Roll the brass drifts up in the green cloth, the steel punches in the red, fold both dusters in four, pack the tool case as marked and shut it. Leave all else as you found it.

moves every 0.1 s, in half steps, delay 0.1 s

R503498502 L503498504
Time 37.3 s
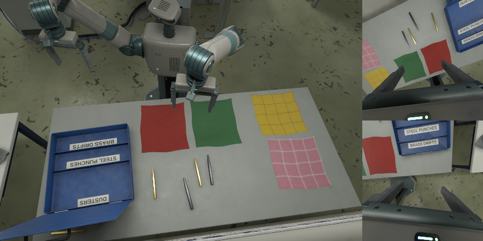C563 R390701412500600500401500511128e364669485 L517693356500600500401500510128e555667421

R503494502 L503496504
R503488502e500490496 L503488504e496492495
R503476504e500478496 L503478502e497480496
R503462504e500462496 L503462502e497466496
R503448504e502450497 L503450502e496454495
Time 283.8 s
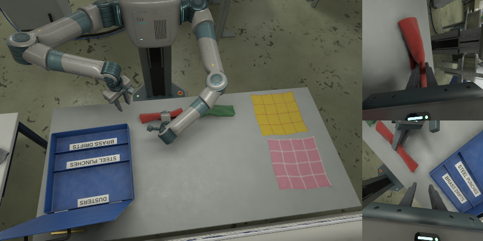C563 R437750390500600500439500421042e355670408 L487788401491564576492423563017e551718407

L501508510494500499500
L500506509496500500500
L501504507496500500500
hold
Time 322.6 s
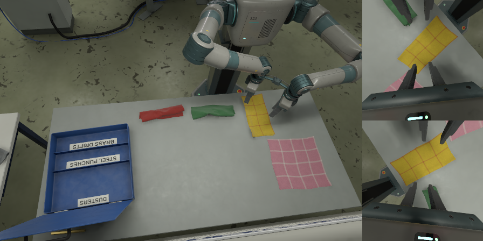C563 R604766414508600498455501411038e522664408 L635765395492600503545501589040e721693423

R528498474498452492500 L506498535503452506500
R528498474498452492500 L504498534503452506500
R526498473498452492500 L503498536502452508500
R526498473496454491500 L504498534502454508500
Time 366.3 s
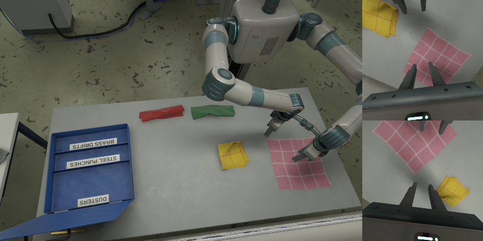C563 R627762362502600498422500437040e548668369 L654762329497600503577500563041e715693389

R627508491502548501500e632518502 L562508447495550497500
R625508490502548501500e630522509 L562508447495550497500
R625508490503548499500e630528513 L562508447495548497500
R625508490501548498500 L560508446497548498500
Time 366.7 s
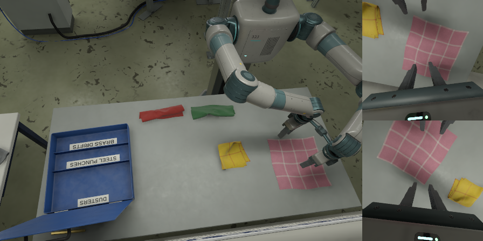C563 R647763360500600499409500459040e568671370 L664763320499600502591500541041e714694388

R622508490501546498500 L558508450497546498500
R605506492500540500500 L549508457497540498500
R583504496500532500500 L539506467497532498500
R551502499 L522502480
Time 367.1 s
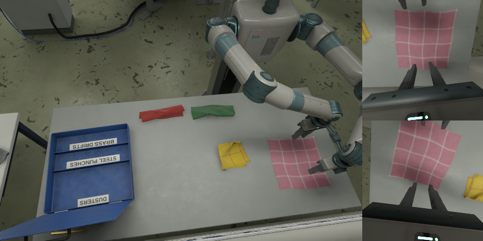C563 R665765358500600500402500481040e585675373 L673765313499600501598500519041e713695388

R525500500 L510498490498512499500
hold
hold
L498498503
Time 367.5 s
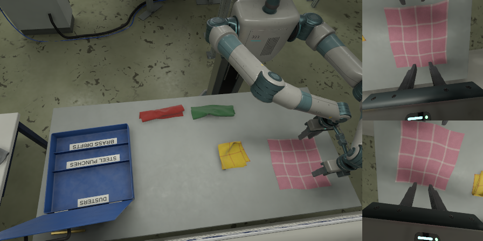C563 R670765358500600500401500487040e589676374 L675765310500600500599500512041e712696387

hold
hold
hold
hold
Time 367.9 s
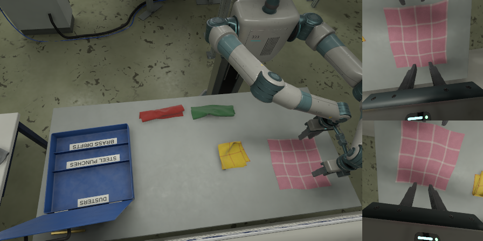C563 R670765358500600500401500487040e589676374 L675765310500600500599500512041e712696388

R495498502 L495498502
R493498501 L492498502
R493498501
hold
L496496503
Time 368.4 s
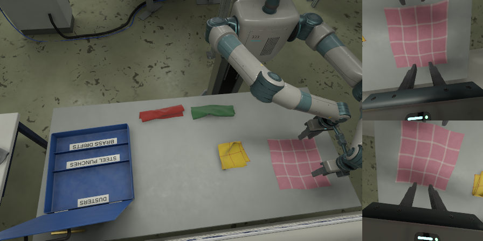C563 R669765357500600500401500487040e588676374 L674765310500600500599500512041e712696387

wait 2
R497514501500502500500 L497514501
R497534501500504500500e510522499 L493532501498502499500
R496562500500506500500 L491560500498504499500
R496580500500506500500 L490580497498506499500
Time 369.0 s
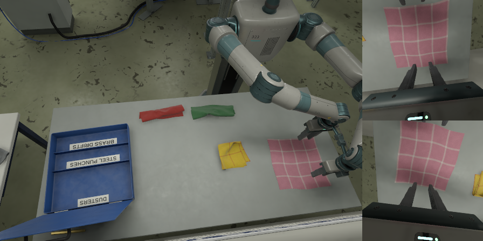C563 R669768357500600500401500488040e589678374 L674768310500600500599500512041e711698387

R496594500500508500500 L489594496500506500500
R496598500500508500500 L489598496500506500500e469554490
R496592500 L488592498500506500500
R497582501500506500500 L489580499
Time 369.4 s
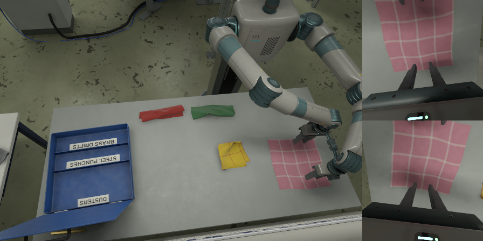C563 R669782357500600500400500492040e590687373 L673782309500600500600500508041e708705386

R496564503e511546501 L495564502498504499500
R498550503e510534503 L495548502
R496534503 L496534503
R499524502 L496522503
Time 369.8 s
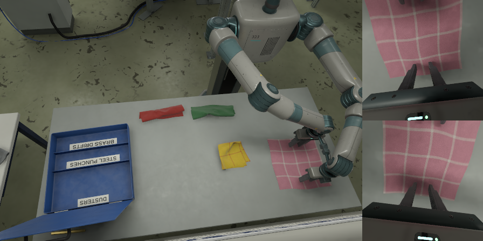C563 R669792357499600500400499494040e592693373 L672792309500600500600500506041e707710386

R497512501
L498506503
hold
hold
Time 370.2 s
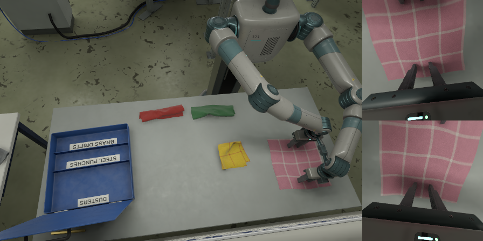C563 R669795357500600500400500494040e592694373 L672795309500600500600500506041e706711386

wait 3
R499500502
R499502502 L498502503
R498506503 L498506503
R498508503 L499508502
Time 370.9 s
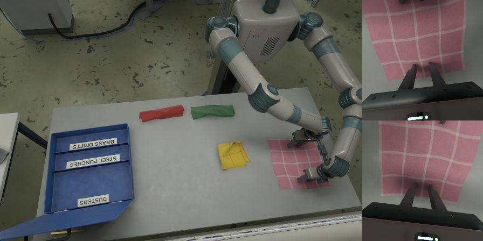C563 R669795357500600500400500495040e592694373 L672795309500600500600500506041e707712386

R498506503 L499508502500500500497
hold
R498504503500500500494 L499506502500500500496
hold
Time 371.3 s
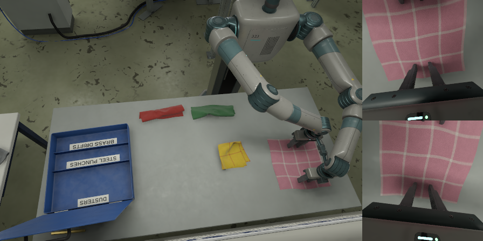C563 R669795357500600500400500495034e592694373 L672795309500600499600500506034e706712386

hold
hold
R497504501500500500495 L499504502501500498494
hold
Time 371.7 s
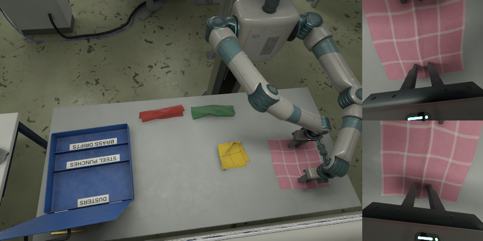C563 R669795357500600500400500495029e592694373 L672795309500600500600500506029e706712386

hold
hold
R496504503500500500494 L499504502500500500495
hold
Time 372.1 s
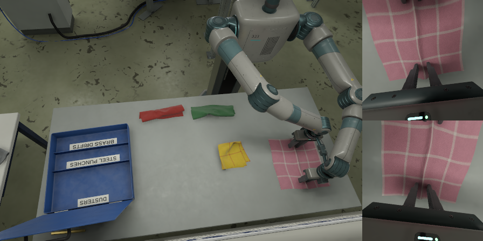C563 R669795357500600500400500495023e592694373 L672795309500600500600500506024e706712386

hold
hold
R496504503500500500495 L499504502500500500495
hold
hold
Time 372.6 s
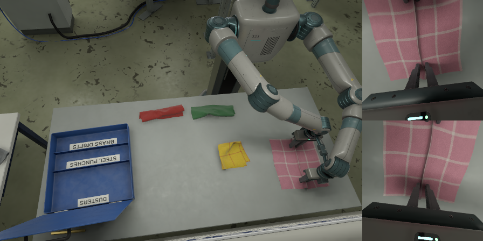C563 R669795357500600500400500495018e592694373 L672795309500600500600500506019e706712386

hold
R497504501500500500494 L498504503498500499494
hold
hold
hold
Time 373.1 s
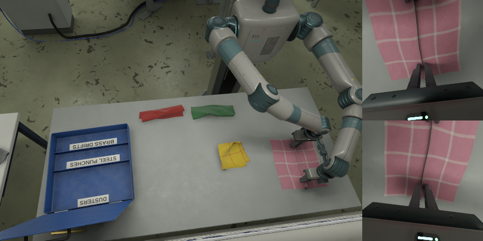C563 R669795357500600500400500495012e592694373 L672795309500600499600500506013e706712386

R498506503500500500494 L499504502500500500494
R498504503500500500494 L499504502500500500494
R496504503500500500495
hold
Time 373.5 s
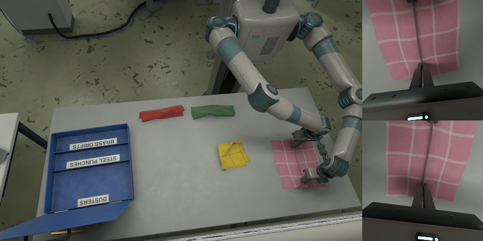C563 R669795357500600500400500495002e592694373 L672795309500600499600500506005e706712386

hold
hold
hold
R496506503
hold
R496504503
hold
hold
hold
R496506503
hold
R496504503
hold
hold
hold
R496506503
hold
R496504503 L499502502
hold
L499504502
hold
hold
hold
R496506503
hold
hold
R496504503
hold
hold
hold
R496506503
hold
R496504503
hold
hold
hold
R496506503
hold
R496504503
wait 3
R496506503
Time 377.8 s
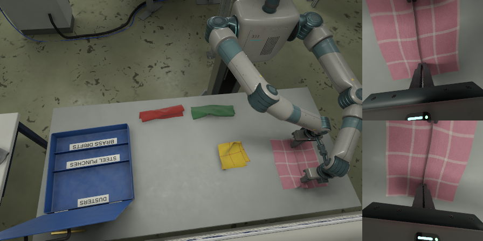C563 R669795357500600500400500495002e592694373 L672795309500600499600500506005e706712386

hold
hold
R496504503
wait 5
R496502503 L499502502
R496498503 L499500502
R496496503 L499496502
R496488503 L499488502
R499480502 L498480503
R499470502 L498470503500500500495
R498464503 L498462503
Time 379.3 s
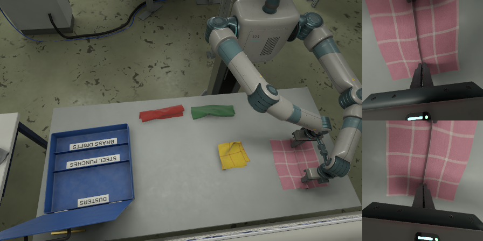C563 R669793357500600500400500495002e591693373 L672793309500600499600500506004e707711386

R497456505 L497456505
R497450505 L496450507
R498444508 L497444510
R497440510 L499440511
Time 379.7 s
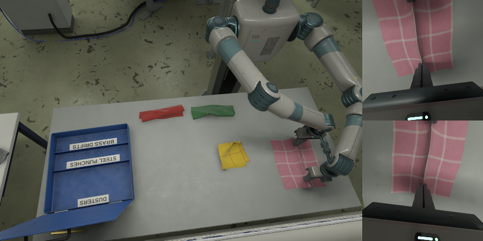C563 R669786357500600500400500495002e590689372 L672786309500600499600500506002e708707386

R498438512e496464503 L498438512
R497436514e494460503 L495436513
R497436514e495460504 L495434513
R495436513 L495434513
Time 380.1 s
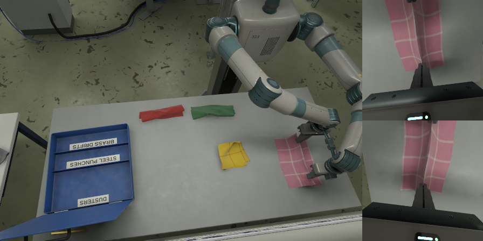C563 R669777359500600499400500495002e589682373 L671777311500600499600500506002e711703387

R496436511502500501500 L498436512
R496436511e500484500 L498436512e500464500
R496436511e493468505 L498438512
R495438513e493468505 L497436514
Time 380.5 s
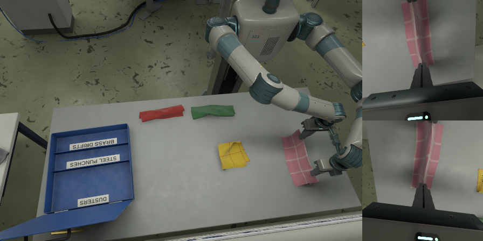C563 R668768360500600500400500495002e587677373 L671768312500600499600500506002e713697388

R496446511e493464508 L496446511
R497456510e497478505 L494456510
R498472508 L496472507
hold
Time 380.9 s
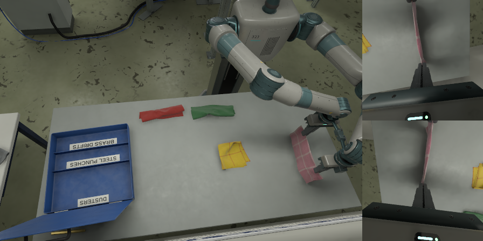C563 R668760362500600500400500495002e587672374 L671761314500600500600500506002e714693388

hold
hold
hold
hold
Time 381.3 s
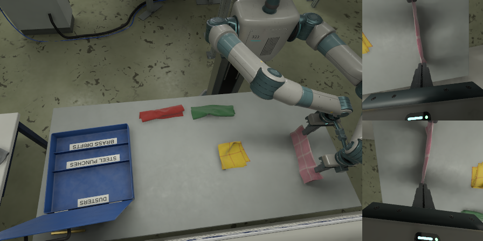C563 R668760362499600500400499495002e587671374 L671760314500600500600500506002e714693388

hold
hold
R497498501
hold
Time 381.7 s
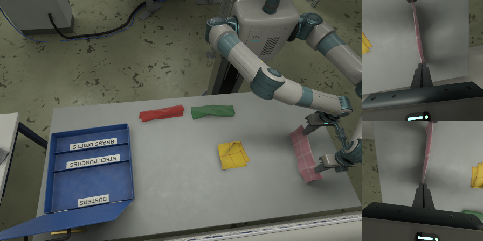C563 R668760362499600500400499495002e587671374 L671760314500600500600500506002e714693388

hold
hold
hold
hold
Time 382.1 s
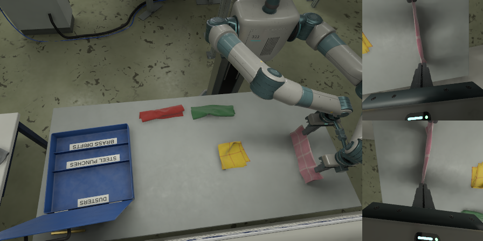C563 R668760361499600500400499494002e587671374 L671760314500600500600500506002e714693388

hold
hold
hold
hold
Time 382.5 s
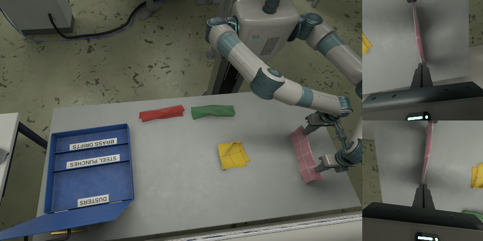C563 R668760361499600500400499495002e587671374 L671760314500600500600500506002e714693388

hold
R492498510499498497500 L496498511501498498500
R487500520499496497500 L492498518501496498500
R479500529500494496500 L487500532500494496500
R471502539500494496500 L481502538500494496500
R464506540502494497500 L476506539500494496500
